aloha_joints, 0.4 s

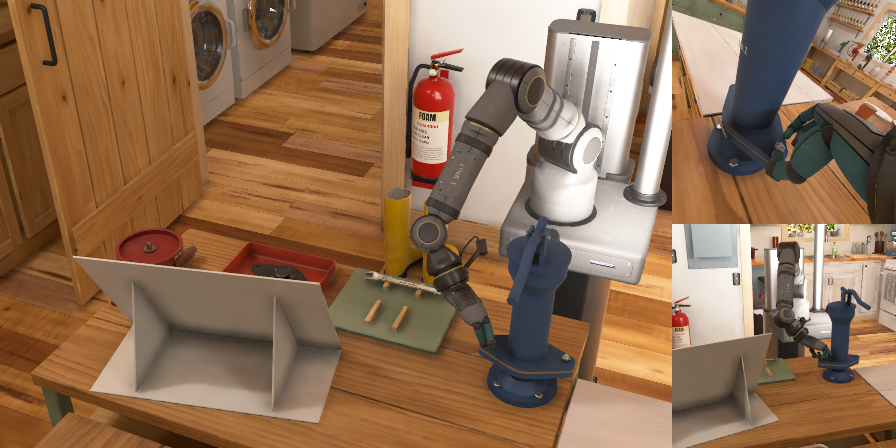R joints 27 40 5 98 -120 -52 88, 510 -30 77, -14 36 -92, 84 54 9, 11, tips 14 22 91, 14 55 91, 5 37 61. Torso joints 565. Base. Camera 1646 207 1035, -77 -36 -53, -41 91 -2
[0.471, 0.702, 0.090, 1.708, -2.095, -0.903, 1.528, 0.14, 0.014, 0.022, 0.091, 0.014, 0.055, 0.091, 0.005, 0.037, 0.061, 0.565, 0.000, 0.000, 0.000]

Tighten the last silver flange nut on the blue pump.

[0.405, 1.185, 0.091, 0.916, -2.436, -1.649, 1.497, 0.10, 0.014, 0.024, 0.090, 0.015, 0.051, 0.092, 0.005, 0.036, 0.063, 0.565, 0.000, 0.000, 0.000]
